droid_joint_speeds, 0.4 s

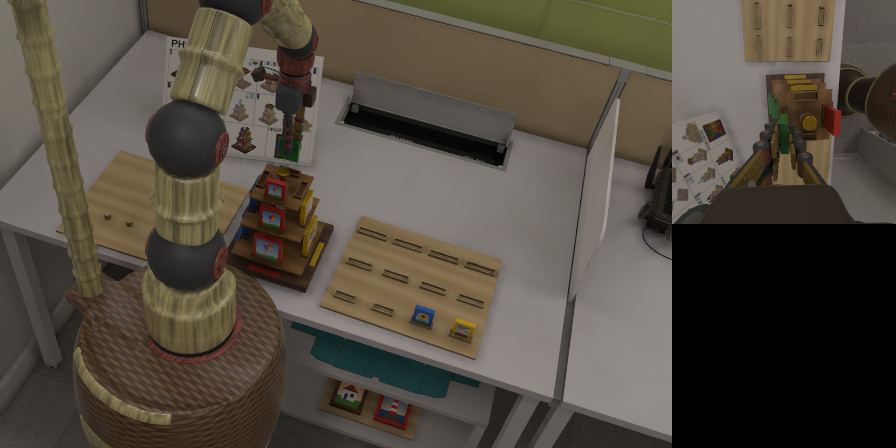R joints -17 7 33 97 0 44 89, 528 149 307, -1 0 -100, -95 -30 1, 11. Torso joints 307. Base. Camera -556 -586 1454, 60 33 -73, 56 -82 9

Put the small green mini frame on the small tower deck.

[0.00, 0.01, 0.01, 0.00, 0.01, -0.03, -0.01, 1.00, 0.000, 0.000, 0.000, 0.000]
